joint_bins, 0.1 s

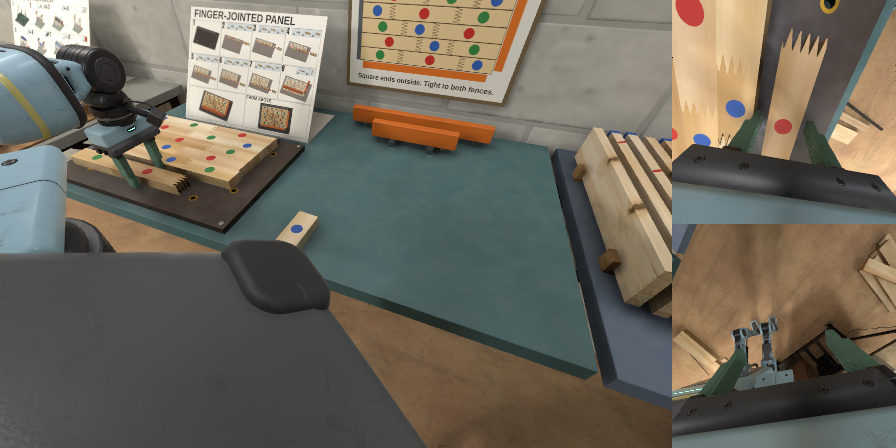R joints 39 130 33 119 144 -98 43, 305 -306 1158, 0 0 -100, 0 -100 0, 110. L joints 121 127 -87 91 90 -93 -92, 125 742 882, -1 0 -100, -82 -57 0, 58. Torso joints 339. Base. Head 57 44. Camera 181 69 1243, 39 61 -69, 84 -54 0

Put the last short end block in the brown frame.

128 128 128 128 128 128 128 255 128 128 129 128 128 127 127 135 128 128 128 128 128 128
